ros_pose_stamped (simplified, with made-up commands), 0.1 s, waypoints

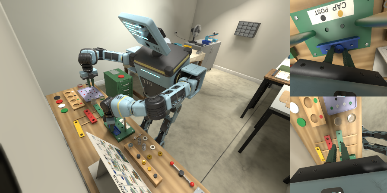R 416 -342 221, -1 -1 -100, -99 10 1, 15. L 470 -32 42, -2 1 -100, 52 85 0, 27. Base. Camera 804 539 761, -62 -54 -58, -68 73 5
right_pose: {position: {x: 0.4156, y: -0.3417, z: 0.2206}, orientation: {x: 0.670, y: -0.743, z: 0.002, w: 0.009}}
right_gripper: {position: 0.0150}
left_pose: {position: {x: 0.4700, y: -0.0324, z: 0.0422}, orientation: {x: -0.272, y: -0.962, z: -0.002, w: 0.011}}
left_gripper: {position: 0.0272}
base: {forward: 0.0000, left: 0.0000, turn_left: 0.000}

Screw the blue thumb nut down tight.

right_pose: {position: {x: 0.4154, y: -0.3421, z: 0.2211}, orientation: {x: 0.670, y: -0.743, z: 0.002, w: 0.009}}
left_pose: {position: {x: 0.4714, y: -0.0310, z: 0.0422}, orientation: {x: -0.113, y: -0.994, z: 0.000, w: 0.011}}
left_gripper: {position: 0.0359}
base: {forward: 0.0000, left: -0.0002, turn_left: 0.000}
